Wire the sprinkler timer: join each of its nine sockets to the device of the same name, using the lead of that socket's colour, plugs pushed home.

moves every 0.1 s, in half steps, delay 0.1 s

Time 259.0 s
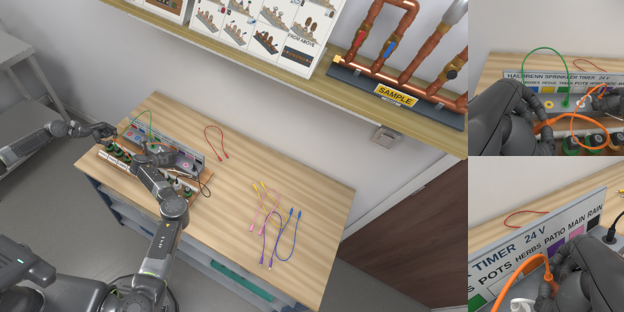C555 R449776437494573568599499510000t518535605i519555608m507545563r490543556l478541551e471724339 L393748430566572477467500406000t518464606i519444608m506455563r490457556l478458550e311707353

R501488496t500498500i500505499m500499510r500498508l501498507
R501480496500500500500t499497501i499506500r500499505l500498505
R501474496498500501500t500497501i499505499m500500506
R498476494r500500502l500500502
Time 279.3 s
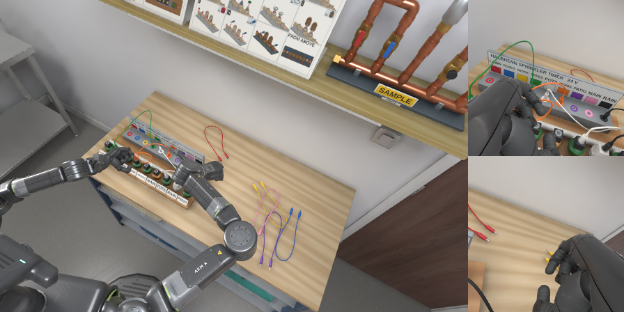C555 R504747392512599510583485554007t517531607i518563608m506543575r490541566l479539560e523694309 L422742399574567501500501400014t517474607i517433608m506456574r491460566l479461559e313733348

R573496503474516492500e486492515 L544470448499532511500
R573496503475516494500 L535476459500524506500
R570496502475514496500 L523480469499518504500
R562500503479512499500 L511486482501510502500
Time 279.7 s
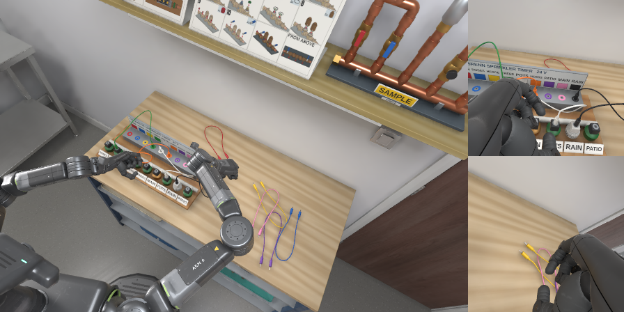C555 R520747392516598489588491546007t517531607i518563608m506543575r490541566l479539560e521693312 L430737388568572486480500402014t517474607i517433608m506456574r491460566l479461559e318726353

R551510500483510499500
R535520499487508500500
R519524500 L497498499500500500500
R508524499497502499500
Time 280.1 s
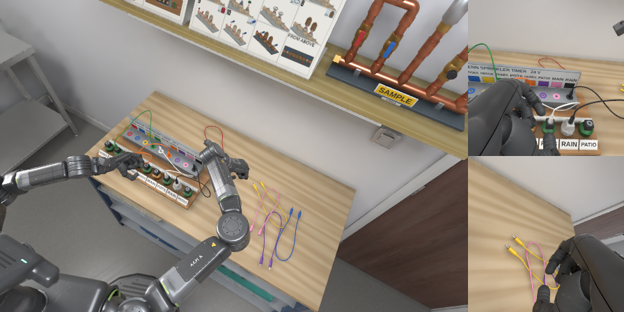C555 R530750392514596477591496541007t517531607i518563608m506543575r490541566l479539560e518694316 L432736387567573484477500403014t517474607i517433608m506456574r491460566l479461559e319725354

R501518497
R499512498
hold
R497498499
